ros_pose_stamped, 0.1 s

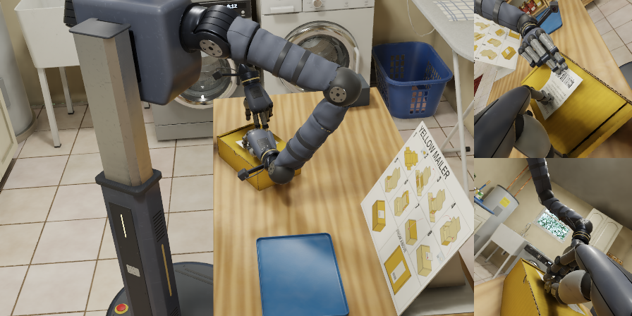R 210 -201 96, 50 60 -63, 40 48 78, 0, tips 14 42 124, 24 53 125, 6 53 124, -10 43 56, -22 42 51. L 325 -161 96, 6 6 -100, 62 78 9, 96, tips 15 12 123, 24 -104 125, 7 -105 125, -10 -40 66, -22 -39 60. Base. Camera -1138 -1014 1084, 71 45 -55, 50 -86 -7
right_pose: {position: {x: 0.2102, y: -0.2010, z: 0.0959}, orientation: {x: 0.308, y: 0.848, z: 0.406, w: 0.148}}
right_gripper: {position: 0.0000}
right_thumb: {thumb_x: 0.0145, thumb_y: 0.0420, thumb_z: 0.1240}
right_index: {index_x: 0.0239, index_y: 0.0532, index_z: 0.1248}
right_middle: {middle_x: 0.0056, middle_y: 0.0535, middle_z: 0.1241}
right_ring: {ring_x: -0.0100, ring_y: 0.0430, ring_z: 0.0558}
right_little: {little_x: -0.0220, little_y: 0.0421, little_z: 0.0510}
left_pose: {position: {x: 0.3247, y: -0.1606, z: 0.0956}, orientation: {x: 0.329, y: 0.943, z: 0.038, w: 0.020}}
left_gripper: {position: 0.0960}
left_thumb: {thumb_x: 0.0146, thumb_y: 0.0117, thumb_z: 0.1227}
left_index: {index_x: 0.0237, index_y: -0.1040, index_z: 0.1249}
left_middle: {middle_x: 0.0066, middle_y: -0.1054, middle_z: 0.1249}
left_ring: {ring_x: -0.0100, ring_y: -0.0404, ring_z: 0.0661}
left_little: {little_x: -0.0216, little_y: -0.0391, little_z: 0.0595}
base: {forward: 0.0000, left: 0.0000, turn_left: 0.000}

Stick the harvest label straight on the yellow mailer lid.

right_pose: {position: {x: 0.2135, y: -0.1983, z: 0.0983}, orientation: {x: 0.320, y: 0.861, z: 0.370, w: 0.136}}
right_thumb: {thumb_x: 0.0144, thumb_y: 0.0405, thumb_z: 0.1240}
right_index: {index_x: 0.0239, index_y: 0.0557, index_z: 0.1248}
right_middle: {middle_x: 0.0056, middle_y: 0.0561, middle_z: 0.1242}
right_ring: {ring_x: -0.0101, ring_y: 0.0432, ring_z: 0.0557}
right_little: {little_x: -0.0214, little_y: 0.0413, little_z: 0.0516}
left_pose: {position: {x: 0.3252, y: -0.1582, z: 0.0878}, orientation: {x: 0.329, y: 0.942, z: 0.056, w: 0.020}}
left_thumb: {thumb_x: 0.0147, thumb_y: 0.0118, thumb_z: 0.1226}
left_index: {index_x: 0.0239, index_y: -0.1057, index_z: 0.1247}
left_middle: {middle_x: 0.0063, middle_y: -0.1067, middle_z: 0.1259}
left_ring: {ring_x: -0.0102, ring_y: -0.0406, ring_z: 0.0661}
left_little: {little_x: -0.0212, little_y: -0.0393, little_z: 0.0596}
base: {forward: -0.0002, left: 0.0000, turn_left: 0.000}
